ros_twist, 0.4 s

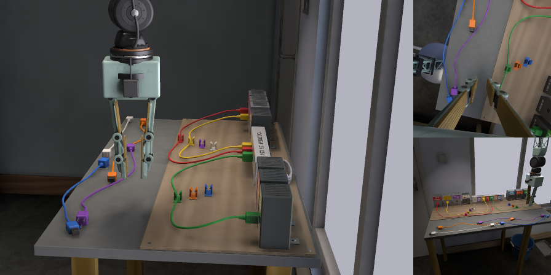R 516 104 904, 1 1 -100, 99 12 2, 29. Base. Camera 729 -1161 1330, -4 96 -27, 100 5 3

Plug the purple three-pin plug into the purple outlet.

twist: {linear: {x: -0.025, y: -0.142, z: -0.041}, angular: {x: -0.01, y: 0.01, z: 0.05}}
gripper: {position: 0.029}
cmd_vel: {linear: {x: 0.000, y: 0.000}, angular: {z: 0.000}}
